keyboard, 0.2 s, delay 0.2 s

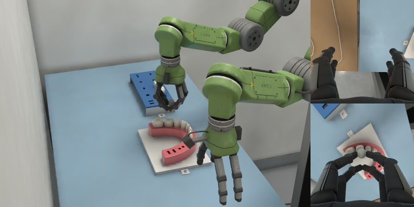R 33 727 1226, 0 100 1, 96 0 -29, 16, tips 18 -17 146, 18 15 146, -18 6 142, -18 -6 143. L 136 689 820, 0 100 0, -27 0 96, 126, tips 18 74 147, 18 -74 147, -18 -74 147, -18 74 147. Base. Camera 1677, -1 51 86, 100 2 0

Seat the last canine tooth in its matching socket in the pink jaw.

R> d15 f2 s39 e5 x15
